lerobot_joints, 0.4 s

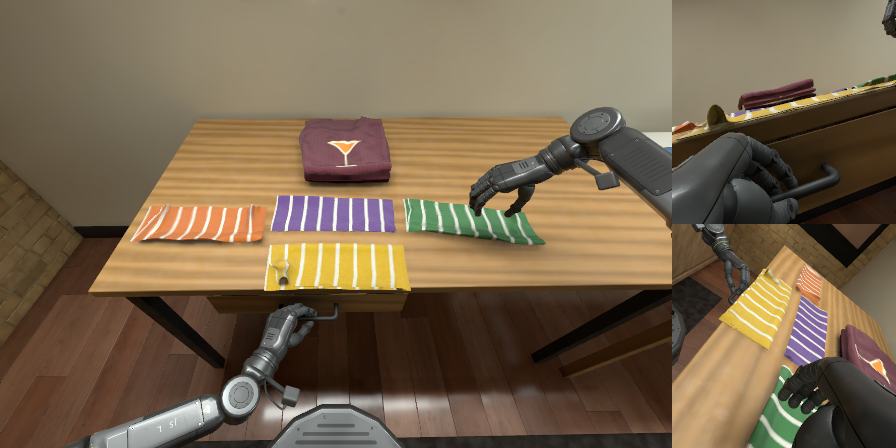R joints 78 52 -72 58 116 -84 -81, 538 -364 922, 0 0 -100, 12 99 0, 53, tips 15 13 124, 21 81 125, 4 81 125, -12 81 121, -28 84 109. L joints 8 41 -66 105 -74 -37 133, 365 64 715, 48 -52 -70, -83 0 -56, 3, tips 15 -41 123, 24 -61 125, 3 -55 127, -12 -53 121, -28 -55 109. Torso joints 284. Base. Head 0 46. Camera 99 -1 1377, 66 0 -75, 0 -100 0
{"right_j1.pos": 77.9, "right_j2.pos": 52.3, "right_j3.pos": -71.7, "right_j4.pos": 57.8, "right_j5.pos": 115.5, "right_j6.pos": -83.9, "right_j7.pos": -81.1, "right_grip.pos": 55, "right_thumb_x.pos": 14.9, "right_thumb_y.pos": 12.9, "right_thumb_z.pos": 124.5, "right_index_x.pos": 20.8, "right_index_y.pos": 80.7, "right_index_z.pos": 125.3, "right_middle_x.pos": 4.3, "right_middle_y.pos": 80.8, "right_middle_z.pos": 125.2, "right_ring_x.pos": -12.4, "right_ring_y.pos": 81.4, "right_ring_z.pos": 121.3, "right_little_x.pos": -27.7, "right_little_y.pos": 83.6, "right_little_z.pos": 109.3, "left_j1.pos": 7.6, "left_j2.pos": 40.6, "left_j3.pos": -65.9, "left_j4.pos": 105.0, "left_j5.pos": -74.1, "left_j6.pos": -37.3, "left_j7.pos": 132.6, "left_grip.pos": 3, "left_thumb_x.pos": 15.2, "left_thumb_y.pos": -40.9, "left_thumb_z.pos": 123.4, "left_index_x.pos": 24.0, "left_index_y.pos": -61.4, "left_index_z.pos": 125.3, "left_middle_x.pos": 3.3, "left_middle_y.pos": -55.4, "left_middle_z.pos": 126.9, "left_ring_x.pos": -12.4, "left_ring_y.pos": -52.5, "left_ring_z.pos": 121.5, "left_little_x.pos": -28.4, "left_little_y.pos": -55.2, "left_little_z.pos": 108.9, "t1.pos": 284.4, "forward.pos": 0.0, "left.pos": 0.0, "turn_left.pos": 0.0, "pan.pos": 0.0, "tilt.pos": 45.8}

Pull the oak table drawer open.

{"right_j1.pos": 77.8, "right_j2.pos": 52.7, "right_j3.pos": -71.6, "right_j4.pos": 58.4, "right_j5.pos": 115.6, "right_j6.pos": -83.8, "right_j7.pos": -80.9, "right_grip.pos": 55, "right_thumb_x.pos": 15.1, "right_thumb_y.pos": 13.2, "right_thumb_z.pos": 124.4, "right_index_x.pos": 20.8, "right_index_y.pos": 80.4, "right_index_z.pos": 125.3, "right_middle_x.pos": 4.3, "right_middle_y.pos": 80.9, "right_middle_z.pos": 125.2, "right_ring_x.pos": -12.4, "right_ring_y.pos": 81.6, "right_ring_z.pos": 121.3, "right_little_x.pos": -27.6, "right_little_y.pos": 82.9, "right_little_z.pos": 109.2, "left_j1.pos": 4.4, "left_j2.pos": 42.2, "left_j3.pos": -67.0, "left_j4.pos": 108.2, "left_j5.pos": -76.2, "left_j6.pos": -39.4, "left_j7.pos": 132.4, "left_grip.pos": 0, "left_thumb_x.pos": 20.3, "left_thumb_y.pos": -73.6, "left_thumb_z.pos": 105.5, "left_index_x.pos": 20.1, "left_index_y.pos": -41.5, "left_index_z.pos": 117.3, "left_middle_x.pos": 4.6, "left_middle_y.pos": -43.7, "left_middle_z.pos": 120.5, "left_ring_x.pos": -11.4, "left_ring_y.pos": -47.6, "left_ring_z.pos": 119.5, "left_little_x.pos": -27.9, "left_little_y.pos": -54.5, "left_little_z.pos": 108.7, "t1.pos": 284.4, "forward.pos": -0.2, "left.pos": 0.3, "turn_left.pos": 0.0, "pan.pos": 0.0, "tilt.pos": 45.8}
